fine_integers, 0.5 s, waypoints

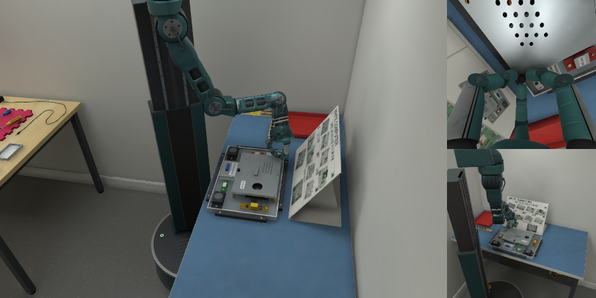R 187 377 71, -1 0 -100, -100 3 1, 16, tips 0 -16 151, 14 8 151, -15 8 151. Base. Camera 1258 -176 1043, -76 21 -62, 30 95 -5
18667,37682,7065,21867,-22467,-27,1633,0,-1587,15088,1441,832,15088,-1463,844,15127,0,0,0

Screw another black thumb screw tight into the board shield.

18730,37669,6963,30287,-8237,1,2115,0,-1734,15241,1532,884,15245,-1506,896,15129,-3,-1,-1
